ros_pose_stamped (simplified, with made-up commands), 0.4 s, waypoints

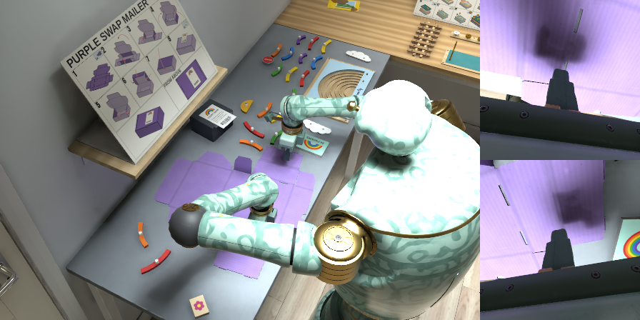R 473 -193 53, 0 8 -100, 34 -94 -7, 0. L 361 99 56, 5 -7 -100, 34 -94 8, 0. Base. Camera -126 763 1272, 43 -51 -74, -77 -64 -1
right_pose: {position: {x: 0.4728, y: -0.1931, z: 0.0526}, orientation: {x: -0.984, y: -0.175, z: -0.005, w: 0.039}}
right_gripper: {position: 0.0000}
left_pose: {position: {x: 0.3610, y: 0.0987, z: 0.0562}, orientation: {x: 0.984, y: 0.174, z: 0.016, w: 0.038}}
left_gripper: {position: 0.0000}
base: {forward: 0.0000, left: 0.0000, turn_left: 0.000}

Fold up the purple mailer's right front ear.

right_pose: {position: {x: 0.4155, y: -0.2293, z: 0.0445}, orientation: {x: -0.984, y: -0.178, z: -0.001, w: 0.001}}
right_gripper: {position: 0.0001}
left_pose: {position: {x: 0.3105, y: 0.0492, z: 0.0525}, orientation: {x: 0.985, y: 0.174, z: 0.005, w: 0.002}}
base: {forward: -0.0001, left: 0.0000, turn_left: 0.000}
